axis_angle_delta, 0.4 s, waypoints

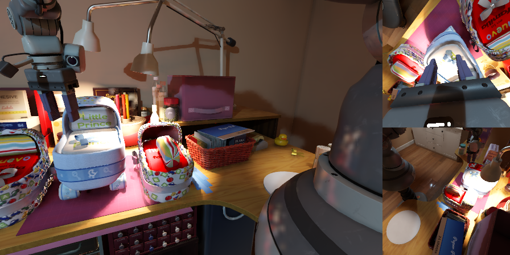R 678 -79 266, 5 -17 -98, 96 27 0, 47. Camera 179 246 373, 36 -90 -26, -92 -38 2

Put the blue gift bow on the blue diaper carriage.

position: -0.1 0.5 0.5; rotation: 0.17 0.97 -0.18 0.2
